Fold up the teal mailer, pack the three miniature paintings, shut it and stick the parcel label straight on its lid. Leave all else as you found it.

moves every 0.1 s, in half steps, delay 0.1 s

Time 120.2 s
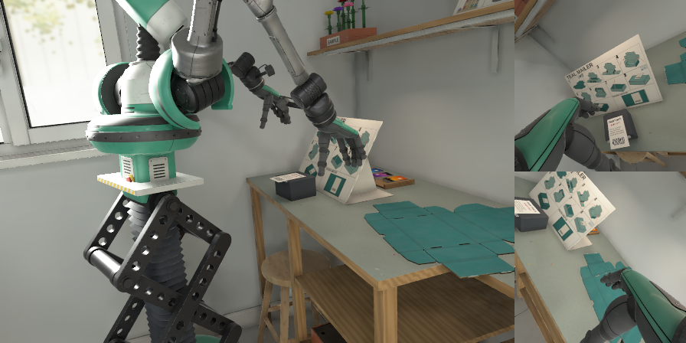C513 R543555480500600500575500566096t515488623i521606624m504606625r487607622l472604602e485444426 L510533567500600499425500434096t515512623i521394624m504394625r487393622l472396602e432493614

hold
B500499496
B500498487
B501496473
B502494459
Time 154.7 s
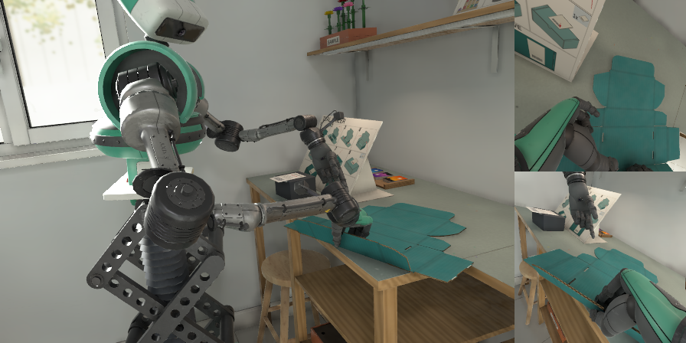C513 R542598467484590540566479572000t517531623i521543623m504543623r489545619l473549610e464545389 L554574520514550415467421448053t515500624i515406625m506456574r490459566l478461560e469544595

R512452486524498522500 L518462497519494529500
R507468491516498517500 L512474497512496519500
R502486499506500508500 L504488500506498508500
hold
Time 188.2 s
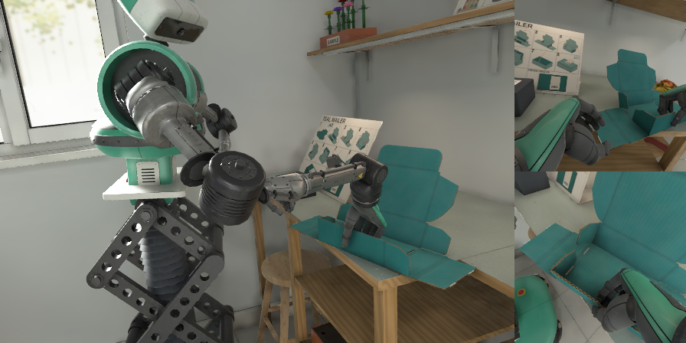C513 R544601463452588502568535565000t516538622i519552624m504552625r487550621l472551609e484540398 L509596518549564441415521452026t515474624i521433625m504432626r488432622l473430609e459535609

Rm500493497r501497499 L491568504e481534486
L506554489e502532478
L518538475
L519528468501500502500
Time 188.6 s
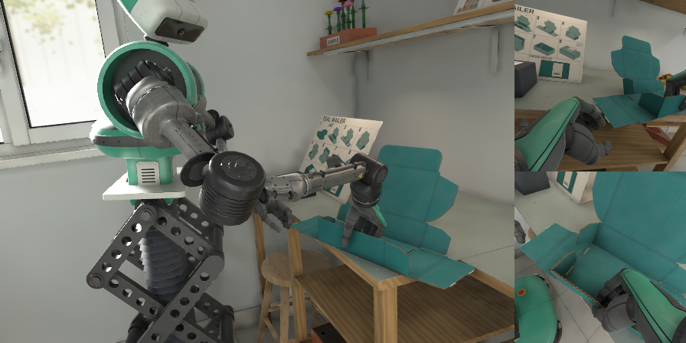C513 R544601463453588502568535565000t516538622i519552624m503552625r488550621l472551609e484540397 L508607517549564440415521452026t515474624i521433625m504432626r488432622l473430609e457540607

L523512462
L524500458
L526490448
L527492450e529516466
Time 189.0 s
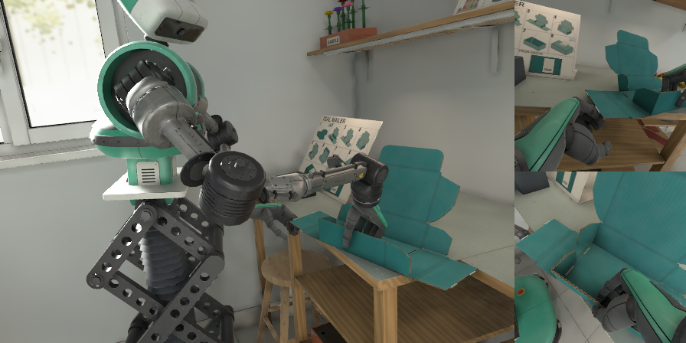C513 R545601463453588502568535565000t516538622i519552624m503552625r488550621l472551609e484540397 L513609508549564441415521452026t515474624i521433625m504432626r488432622l473430609e462546599

L528488452i501500500
L528486454
L529484460
L530480468501500497500
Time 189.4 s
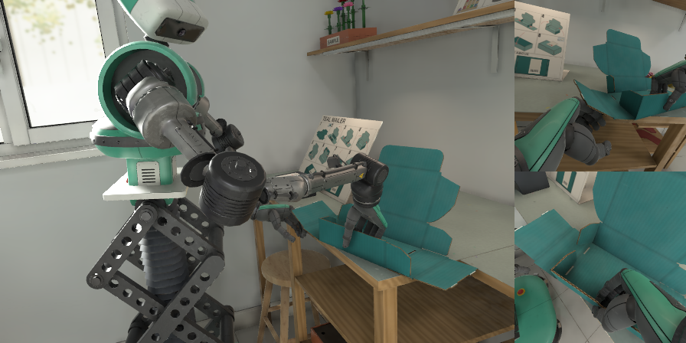C513 R545601463453588502568535565000t516538622i519552624m503552625r488550621l472551609e484540397 L518607499549564440415521452026t515474624i522433625m504432626r488432622l473430609e467549593

L532472484505500496500
L538464497508500494500t500501500i500499500m500498500r500499500l500499500e523484497
L546460507510500494500e525478503
L549464508514500492500t500501500i500497501m500498500r500490502l500498500e524478501
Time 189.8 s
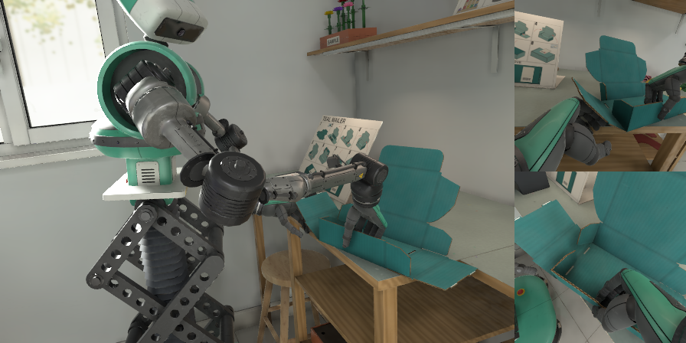C513 R545601463453588502568535565000t516538622i519552624m503552625r488550621l472551609e484540397 L523601497551564443415525453027t515474624i521433625m504432625r488436621l473432609e469548591

L547470504519504483500t500501500r500490502
L534478493525508477500t500502500i500495500m500498500l499494500
L523480488528512473500t500502500r500499500l500497500
L520482490528514473500t500502500i500495500
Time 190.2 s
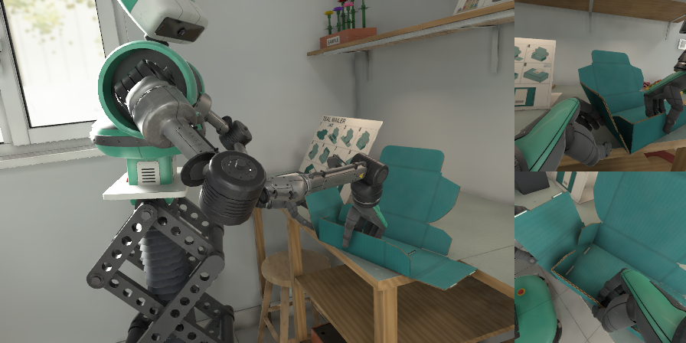C513 R545601463453588502568535565000t516538622i519552624m503552625r488550621l472551609e484540397 L531595497558566451419543462031t515476624i521431625m504430625r488428622l472427609e474545589

L518484492528518473500t500503500i500493501m500498500r500499500l500498500
L518484492527520476500i500493501m500497500e522480500
L519480488524522486500t500502500i500493500r500498500l500498500
L524476484521526493500t500502500i501494500m500498500r500498500l500498500
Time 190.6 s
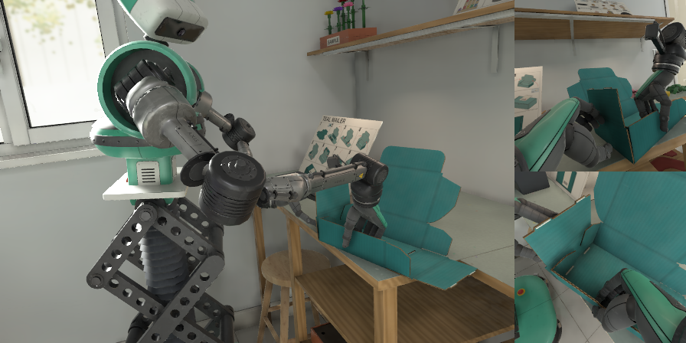C513 R545601463453588502568535565000t516538622i519552624m503552625r488550621l472551609e484540397 L535592495562565456423561482037t515479624i520426625m504427625r488427622l472425609e478541589

L525474481520528496500
L523472477520532496500m500499500
R494512502 L522480480523536499500e526448515
L524490484524542501500i502493501e526442515
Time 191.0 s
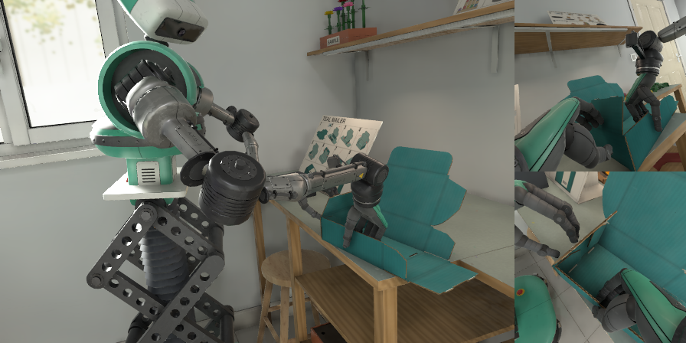C513 R545601463453588502568535564000t516538622i519552624m503552625r488548620l472551609e484540397 L539587492555570454424564507039t515480624i520426625m504426625r488425622l472423609e482533592

L524500490523546497500i502495501e519446516
L518502497521548493500t500499500i501500501m500501500r500501500l500501500
L510504502518546486500t501496500i500502500
L504506505513546479500t501490499i499506499m500501500r500502500l500502500
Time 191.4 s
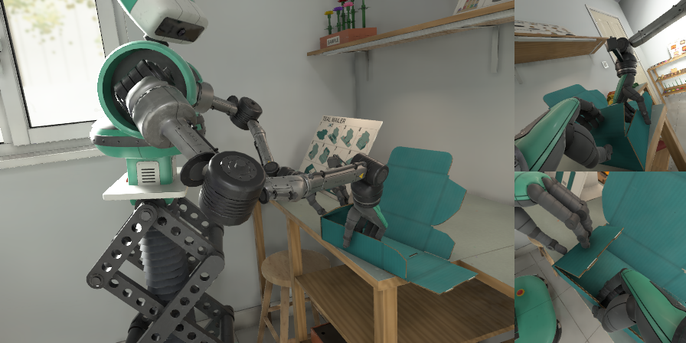C513 R545601463453588502568535564000t516538622i519552624m503552625r488548620l472551609e484540397 L542587491544574449435565539039t515479624i521422626m504427625r488426622l472424609e484524596

L503510507510546476500t502483496i499510498m500504499e494494511
L502512510510542476500t502481495i500512498m500506499e503488503
L500512506507528486500t499508501i500503500m500500501e508488499
L499508503i500500501
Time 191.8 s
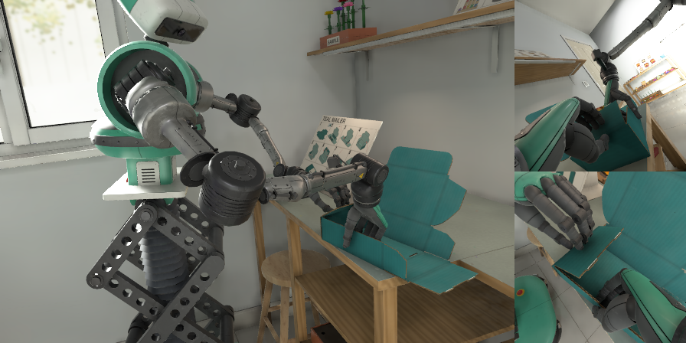C513 R545601463453588502568535564000t516538622i519552624m503552625r488548620l472551609e484540397 L542587493541571443458570557016t517462621i521430624m504432624r488427622l472425609e484523597

hold
Li501500501m500497501
hold
R494510502
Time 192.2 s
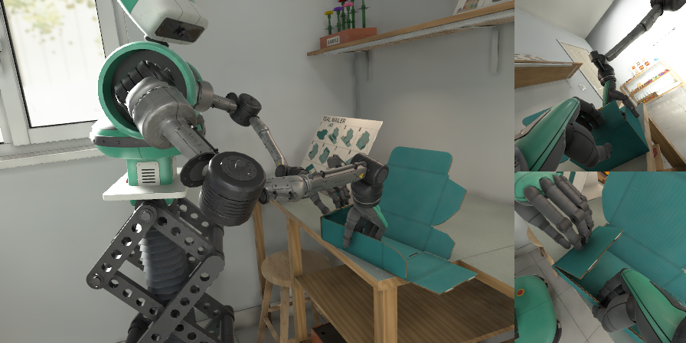C513 R545601463453588502568535564000t516538622i519552624m503552625r488548620l472551609e484540397 L542588493540571442460570559035t515478624i521428626m504428626r488427622l472425609e484522597

R494506502
R494502502t499516494i501490496m501497499r500499500 Lm500501500
R494502502t500499500i500499500m500499500r500499500
R494500502i500501500m500501500r500501500l500501500 Li500501499
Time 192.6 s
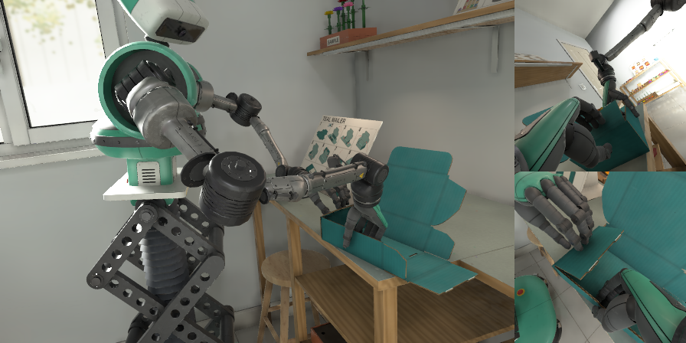C513 R545601463452588502568536564000t516537623i519553624m503552625r488549621l472551609e484540397 L542588493540571442460570559035t515478624i521428626m504428626r488427622l472425609e484522597

Rt500499500i499501500m500502500r500502500l500502500
R498498501t500501500m500501500r500501500l500501500
Rm500501500r500501500l500502500
R500480500t500495500i500506500m499508500r500508500l499507500
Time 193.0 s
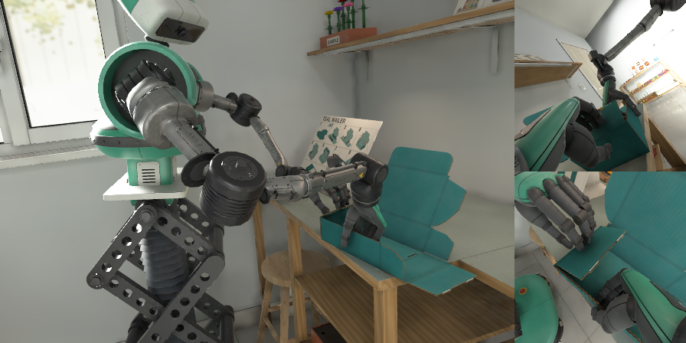C513 R544601463451587501567537564004t516535623i518555624m503554625r488550621l472553609e485540397 L542588493540571442460570559035t515478624i521428625m504428625r488427622l472425609e484522597

R500450500t499492500i501510500m500512500r500514501l500513500 Lm500500499
R503422501i502509500m500509500
R503414501499500498500t499491501i502507501m501507500r500510501l500508500
R515412511500504489500t500494501i501505501m501505500r499507500l500508500 Lm500499500
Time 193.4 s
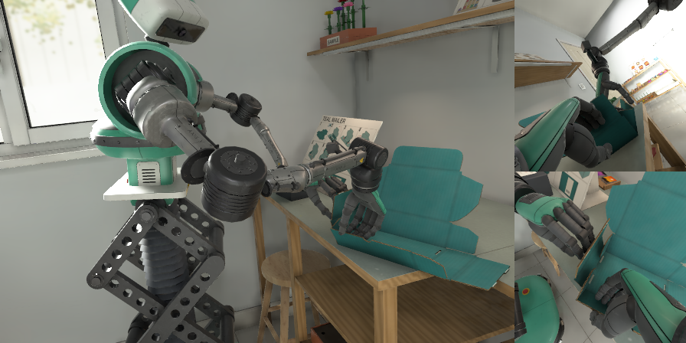C513 R544590463452587501567536564022t515527623i520564624m503564625r488563622l472565609e485538396 L542588493539572443459570559035t515478624i521429625m504428625r488427622l472425609e484522597

R532410526500508478500t500497501i501504501m501504500r499506500
R548408537500510470500t500499500i500504500m500504500r500505500l500506500 Li500499501m500500501
R552408541501512465500m500503500r500503500
R554408541503512464500t500498500i500504500m500504500r500503500l500504500
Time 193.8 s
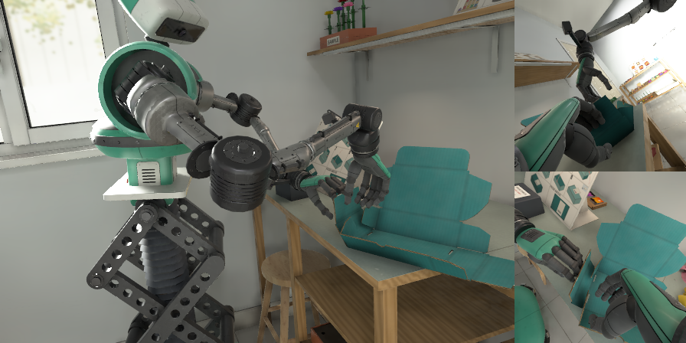C513 R554570469469595504577523560033t515523624i521570625m504570625r488571622l472573609e489533396 L542588493539572442459570559035t515478624i521428626m504428625r488427622l472425609e484522597

R553408543503512464500e528478516
R552408541503512464500t500497500i500504500m500503500r500504500l501503500
R552410541502514462500
R553414543501512465500t500497500i500503500m500503500r500503500l500503500
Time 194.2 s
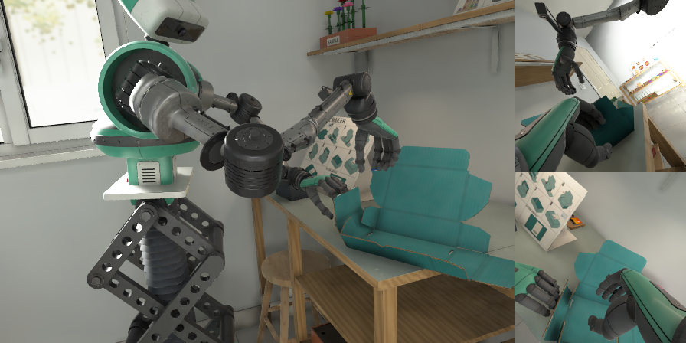C513 R564554477491599506584504554039t515520624i521574625m504574625r487574622l473576609e494530399 L542588493539572442459570559035t515478624i521428626m504428625r488427622l472425609e484522597

R554420542501512467500r500502500
R563446543501508476500 L500500500
R572486544501504487500
R579518545
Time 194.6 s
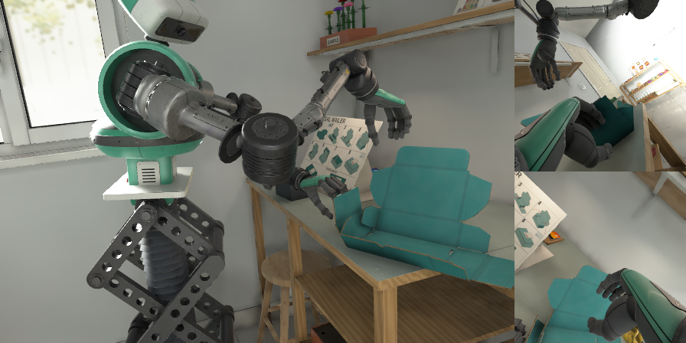C513 R579541487511599507587487548043t515518624i521576625m504576625r487577622l472579609e503527410 L542588493539572442459570559035t515478624i521428626m504428625r488427622l472425609e484522597

R581530544
R576532542
R565538536
R543546525
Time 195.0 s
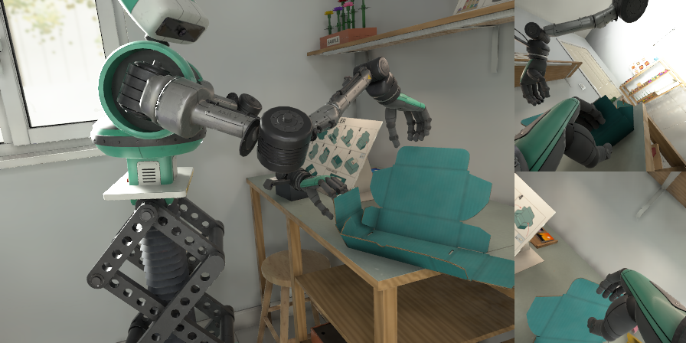C513 R594547495511599507587487548043t515518624i521576625m504576625r487577622l472579609e509526423 L542588493539572442459570559035t515478624i521428626m504428625r488427622l472425609e484522597

R519556509
R496558495
R481550486
R472528484
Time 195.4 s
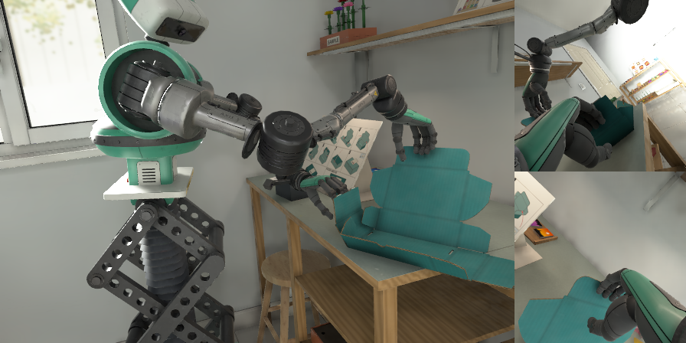C513 R595557496512599506587487548043t515518624i521576625m504576625r487577622l472579609e508528425 L542588493539572442459570559035t515478624i521428626m504428625r488427622l472425609e484522597

R467506483
R466486481e487500462
R466480481
R466482481
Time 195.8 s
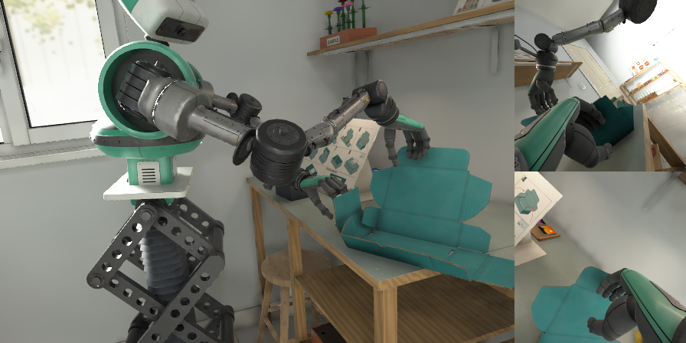C513 R588557492512599507587486548043t515518624i521576625m504576625r487577622l472579609e504531417 L542588493539572442459570559035t515478624i521428626m504428625r488427622l472425609e484522597

R469486483
R471488482
R472488484
R476490488
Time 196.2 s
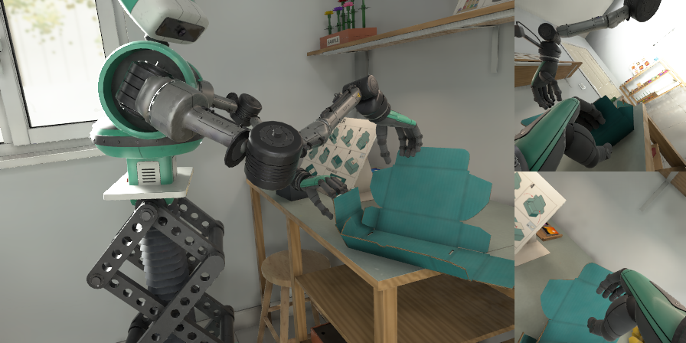C513 R582554488512599507587486548043t515518624i521576625m504576625r487577622l472579609e501531411 L542588493539572442459570559035t515478624i521428626m504428625r488427622l472425609e484522597

hold
R497498499
hold
R500498500
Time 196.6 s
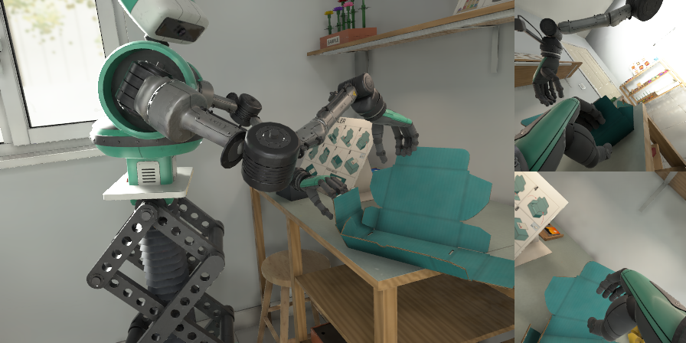C513 R581554488512599507587486548043t515518624i521576625m504576625r487577622l472579609e501531410 L542588493539572442459570559035t515478624i521428626m504428625r488427622l472425609e484522597

R497502493502498499500r500499500
R486516460510488502500 L500500504498500496500
R474532422518474508500l500499500 L499498507498498494500
R467540399522466511500i500499500m500499500 L499500509497498493500
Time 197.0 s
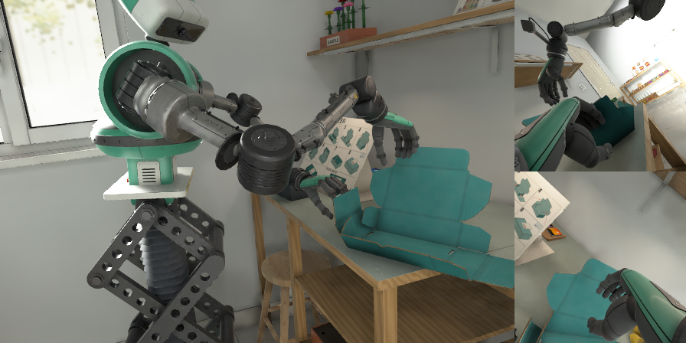C513 R578557481509599513583485554043t515518624i521576625m504576625r487576622l472579609e496532403 L542588494541570442460571558035t515478624i521428626m504428625r488427622l472425609e484523597

R465542395524466510500t500501500m500498500r500499500 L499498507497498493500
R466542397525466509500t501505500i500498500m500499500l500499500 L499500509497498493500
R467542399525466509500t500502500m500499500r500499500 L500498511497496493500
R467544403525468507500t501505500i500497500m500499500l500499500 L500500511497496493500
